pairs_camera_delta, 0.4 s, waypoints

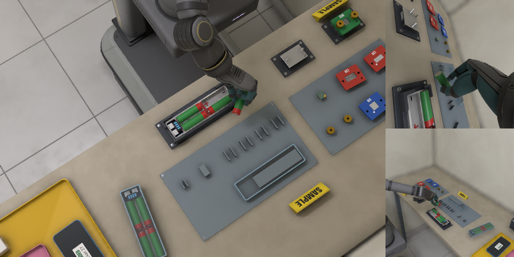R 109 -64 1233, 3 56 83, 93 30 -23, 6, tips 13 26 105, 13 52 105, 5 37 54. Base. Camera 1230, 0 -28 -96

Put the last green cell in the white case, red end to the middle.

position x=-52 y=-18 z=+16 rotation rx=+1.2 ry=+13.1 rz=+28.7 grip=-6 thumb thumb_x=+1 thumb_y=+8 thumb_z=-2 index index_x=+1 index_y=-7 index_z=-2 middle middle_x=+0 middle_y=+0 middle_z=+0 | base forward=+0 left=+0 turn_left=+0.0
